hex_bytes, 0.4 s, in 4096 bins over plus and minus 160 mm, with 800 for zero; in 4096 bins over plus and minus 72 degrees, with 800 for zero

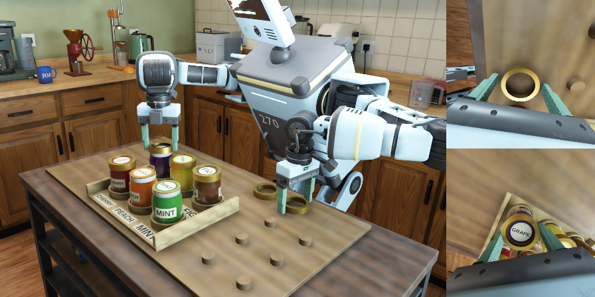R -173 387 997, 0 100 0, 100 0 -8, 71. L 194 488 860, 0 100 0, -80 1 -61, 90. Base. Camera 516, 0 37 93, 100 -1 0

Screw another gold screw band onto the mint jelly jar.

80780483680080080073E8017FD80D8008008002D7800800800
